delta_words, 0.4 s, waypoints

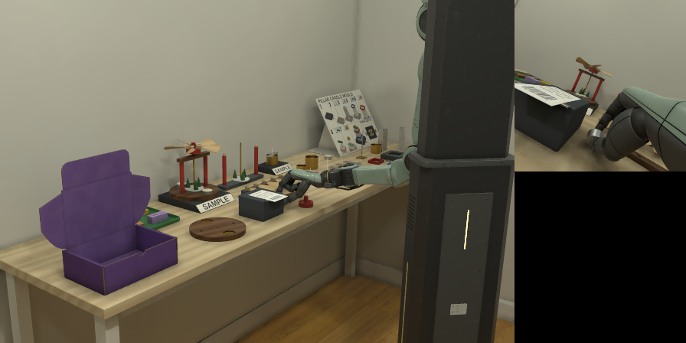R 93 699 2154, -63 77 9, -66 -59 47, 3, tips 20 40 149, 21 72 151, 8 53 80, -13 50 71. Base. Camera 735, 0 27 96, 100 0 0

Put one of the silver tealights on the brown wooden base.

R right 0 open 3t500498500i500503500m500500500r500500500 B500500500
